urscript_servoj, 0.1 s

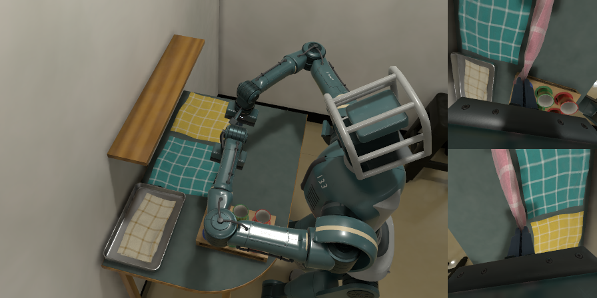R joints 103 61 -100 118 89 -83 -34, 429 -250 930, 16 0 -99, 99 1 16, 2. L joints 90 7 -85 95 81 -95 -2, 428 -51 933, 17 0 -99, -99 -2 -17, 2. Torso joints 331. Base. Camera 243 731 2064, 14 -61 -78, -97 -25 2
servoj([1.8037, 1.0597, -1.7469, 2.0611, 1.5492, -1.4563, -0.5855]) # right
rq_move(251) # right
servoj([1.5738, 0.1223, -1.4754, 1.6520, 1.4085, -1.6558, -0.0384]) # left
rq_move(251) # left
set_torso([0.331])
set_base([0.000, 0.000, 0.0000])

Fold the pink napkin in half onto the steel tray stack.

servoj([1.7915, 1.0177, -1.7341, 1.9994, 1.4943, -1.4245, -0.5987]) # right
rq_move(255) # right
servoj([1.5858, 0.1262, -1.4852, 1.6002, 1.3585, -1.6327, -0.0941]) # left
rq_move(255) # left
set_base([0.000, 0.000, -0.0001])
